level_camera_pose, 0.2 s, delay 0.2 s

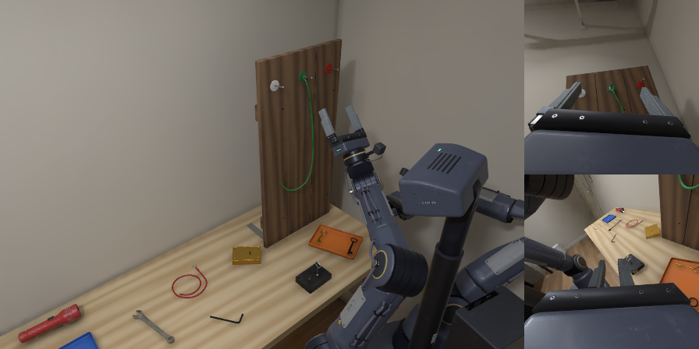R 315 774 934, -90 30 -32, -21 35 91, 22. L 194 460 1027, -32 -73 61, 74 21 64, 110. Base. Camera 1760, -2 54 84, 100 4 0
R579693483410530468479535591022 L549615507468427561574521564110 B500500500

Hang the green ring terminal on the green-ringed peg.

done
